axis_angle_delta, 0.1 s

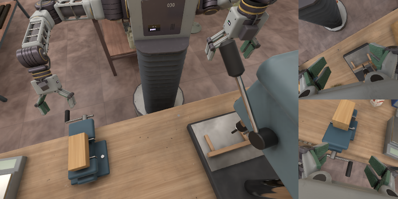R 543 -497 1098, 57 14 -81, 23 -97 -1, 107. L 473 185 1296, 0 0 -100, 0 100 0, 112. Camera 848 -85 1655, -51 -1 -86, 4 100 -4

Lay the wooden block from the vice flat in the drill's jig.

right position: 4.4 2.7 0.6; rotation: 0.14 -0.99 -0.02 1.7
left position: 0.0 0.0 0.0; rotation: -0.96 -0.28 0.06 0.1
